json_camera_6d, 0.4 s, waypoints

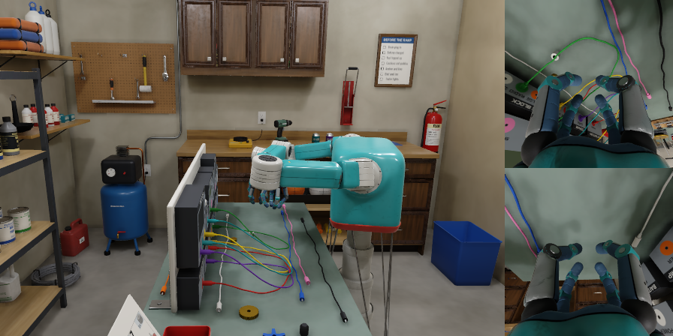R 20 141 1644, -8 90 43, -75 -34 57, 31, tips 0 -22 123, 23 0 123, 0 22 123, -22 0 123. L 80 143 1426, -13 99 8, 97 12 19, 32, tips 0 22 123, 23 0 123, 0 -23 123, -23 0 123. Base. Camera 626, 2 -97 -24
{"right": {"position": [0.020, 0.141, 1.644], "rotation": [-0.661, 0.273, -0.698, -0.745, -0.343, 0.571], "gripper": 0.031, "thumb": [0.000, -0.022, 0.123], "index": [0.023, 0.000, 0.123], "middle": [0.000, 0.022, 0.123], "ring": [-0.022, 0.000, 0.123]}, "left": {"position": [0.080, 0.143, 1.426], "rotation": [-0.178, -0.101, 0.979, 0.975, 0.117, 0.190], "gripper": 0.032, "thumb": [0.000, 0.022, 0.123], "index": [0.023, 0.000, 0.123], "middle": [0.000, -0.023, 0.123], "ring": [-0.023, 0.000, 0.123]}, "base": [0.000, 0.000, 0.000]}

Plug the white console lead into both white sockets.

{"right": {"position": [-0.108, 0.164, 1.693], "rotation": [-0.632, 0.291, -0.718, -0.771, -0.327, 0.546], "gripper": 0.031, "thumb": [0.000, -0.022, 0.123], "index": [0.023, 0.000, 0.123], "middle": [0.000, 0.023, 0.123], "ring": [-0.022, 0.000, 0.123]}, "left": {"position": [0.079, 0.144, 1.427], "rotation": [-0.179, -0.100, 0.979, 0.975, 0.115, 0.190], "gripper": 0.033, "thumb": [0.000, 0.022, 0.123], "index": [0.023, 0.000, 0.123], "middle": [0.000, -0.023, 0.123], "ring": [-0.023, 0.000, 0.123]}, "base": [0.000, 0.000, 0.000]}
